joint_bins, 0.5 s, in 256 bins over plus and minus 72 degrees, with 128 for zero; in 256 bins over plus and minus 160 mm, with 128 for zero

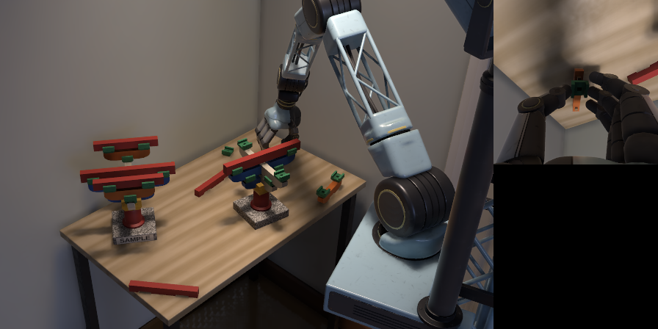R joints 34 45 -12 99 26 30 -108, 604 -488 78, 16 -5 -99, 71 70 8, 27, tips 0 -19 177, 30 32 178, 0 32 179, -30 32 178. Torso joints 470. Camera -102 1186 1226, 36 -74 -56, -89 -45 1

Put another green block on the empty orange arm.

131 128 132 130 130 125 124 21 128 128 128 128 128 128 128 128 128 128 128 128 128
